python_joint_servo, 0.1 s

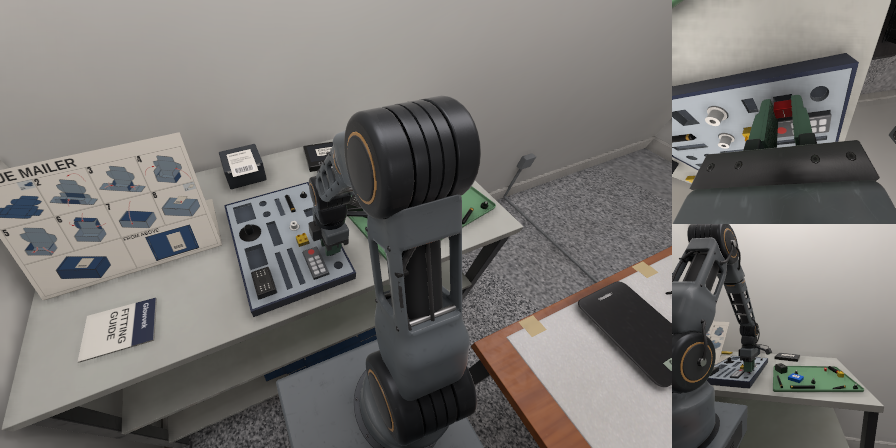R joints 2 19 124 0 37 87, 426 -9 59, 0 0 -100, -100 -2 0, 21. Torso joints 469. Base. Head -21 50. Camera 11 139 672, 60 -23 -77, -36 -93 0
arm.servo_j([0.027, 0.338, 2.167, 0.005, 0.640, 1.518])
arm.gripper.move(0.021)
torso.move(0.469)
base.move(0.000, 0.000, 0.000)
head.move(-0.372, 0.878)

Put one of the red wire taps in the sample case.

arm.servo_j([0.026, 0.350, 2.169, 0.005, 0.626, 1.518])
arm.gripper.move(0.000)
